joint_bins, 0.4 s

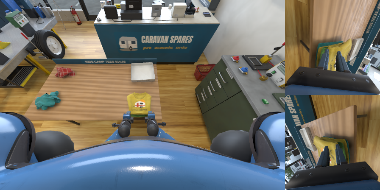R joints -52 -26 121 -36 -69 -33, 354 -63 114, 70 0 -71, -71 -1 -70, 23. L joints -43 -33 125 -33 -61 -38, 349 112 113, 70 0 -71, 71 1 70, 25. Torso joints 761. Base. Head 0 60. Camera 97 0 870, 50 0 -87, 0 -100 0

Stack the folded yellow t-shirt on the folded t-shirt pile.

194 153 140 195 91 43 92 204 160 139 203 77 23 93 128 128 128 128 128 128
